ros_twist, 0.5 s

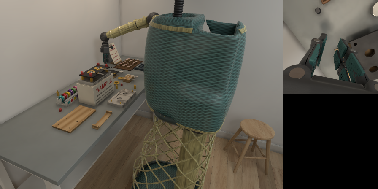R 855 -523 952, 1 1 -100, -76 65 0, 28. Base. Camera -202 945 1575, 36 -79 -49, -91 -42 2

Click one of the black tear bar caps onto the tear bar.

twist: {linear: {x: 0.024, y: -0.130, z: -0.051}, angular: {x: 0.00, y: 0.01, z: -0.13}}
gripper: {position: 0.036}
cmd_vel: {linear: {x: 0.000, y: 0.000}, angular: {z: 0.000}}
